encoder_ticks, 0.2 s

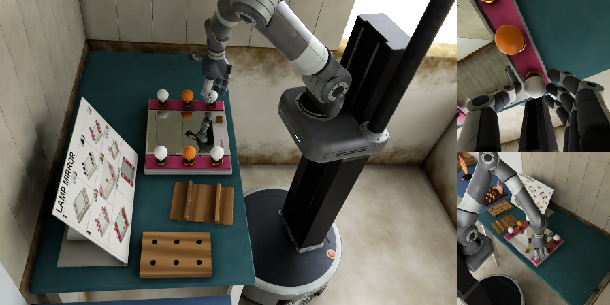R joints -6 43 -65 130 45 54 17, 319 -307 933, 0 0 -100, -67 -74 0, 48, tips 0 -36 176, 30 35 178, 0 35 178, -30 34 178. Torso joints 813. Base. Camera 745 837 1923, -29 -62 -73, -94 31 11
1984,2543,1313,3526,2561,2661,2241,48,0,-36,176,30,35,178,0,35,178,-30,34,178,813,0,0,2048

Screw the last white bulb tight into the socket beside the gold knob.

2035,2476,1384,3529,2503,2589,2001,48,0,-36,176,30,34,178,0,34,178,-30,34,178,813,0,0,2048
